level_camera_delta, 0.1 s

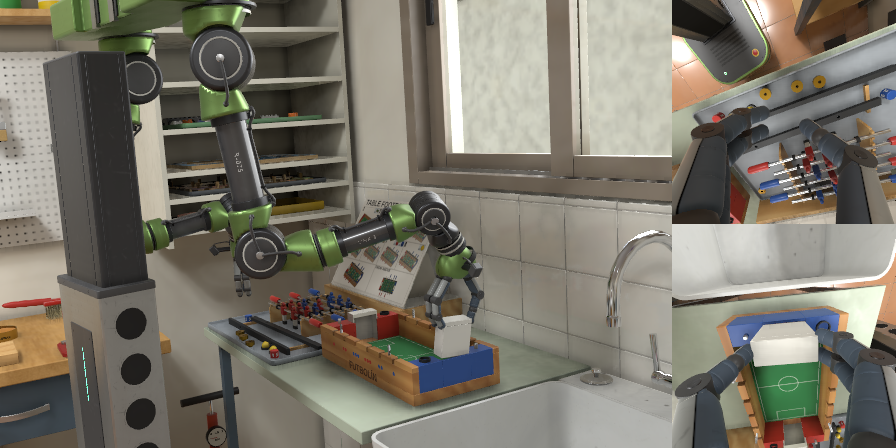R 219 421 1527, -8 100 -3, -88 -8 -47, 64, tips 0 -40 145, 12 41 146, -12 41 146. L -279 432 2009, 0 100 0, -4 0 100, 33, tips 0 26 145, 12 -24 147, -12 -24 146. Base. Camera 589, -1 13 99, 100 7 0

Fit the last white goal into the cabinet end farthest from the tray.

R496504502497501495485t500522495i500481497m500481497 L500500500500500500501t500500500i500500500m500500500 B500500500
